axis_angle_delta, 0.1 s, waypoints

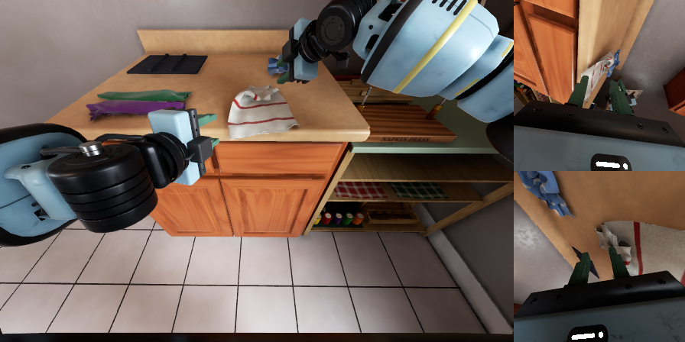R 759 -69 983, 69 37 -62, -66 -3 -75, 35. L 531 94 950, 91 -27 -31, 32 -1 95, 40. Base. Head 0 49. Camera 236 0 1158, 66 0 -75, 0 -100 0

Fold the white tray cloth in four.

right position: -2.8 -1.4 2.1; rotation: -0.15 -0.82 -0.56 0.5; gripper: 3.8
left position: 0.0 -0.7 -1.1; rotation: 0.56 -0.83 -0.05 0.2; gripper: 4.1
base: 0.0 0.0 0.0
head: 0.1 0.0
